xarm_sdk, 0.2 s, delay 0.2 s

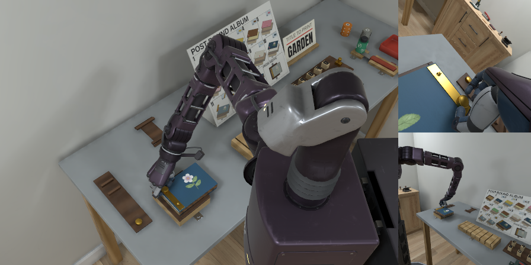R 309 -331 860, 1 0 -100, 60 80 1, 14, tips 14 21 90, 14 58 91, 5 37 62, -8 34 55, -18 33 50. Base. Camera 214 313 1895, -1 -64 -77, -100 2 0
arm.set_servo_cartesian([308.7, -330.8, 860.4, 179.5, 0.2, 143.4])
arm.set_gripper_position(151)
arm.move_thumb(13.8, 20.5, 90.3)
arm.move_index(14.4, 58.3, 91.3)
arm.move_middle(5.4, 36.6, 62.0)
arm.move_ring(-8.5, 34.1, 55.3)
arm.move_little(-18.3, 32.7, 50.1)
base.move(0.0, 0.0, 0.0)

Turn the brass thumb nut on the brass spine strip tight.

arm.set_servo_cartesian([308.9, -331.1, 859.4, 180.0, 0.1, 155.4])
arm.set_gripper_position(152)
arm.move_thumb(13.6, 20.6, 90.2)
arm.move_index(14.5, 58.0, 91.5)
arm.move_middle(5.4, 36.5, 61.9)
arm.move_ring(-8.5, 34.1, 55.4)
arm.move_little(-17.9, 32.8, 49.4)
